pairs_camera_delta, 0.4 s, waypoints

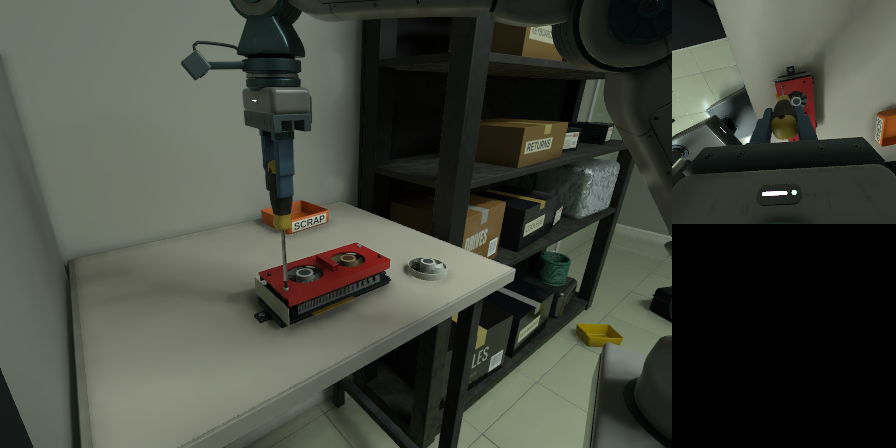R -76 -53 470, 0 93 36, -51 -31 81, 31. Base. Camera 332, 0 -94 -35

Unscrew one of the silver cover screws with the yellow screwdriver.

position x=+1 y=+3 z=+1 rotation rx=-0.6 ry=-47.2 rz=-17.9 grip=-30 | base forward=+0 left=+0 turn_left=+0.0
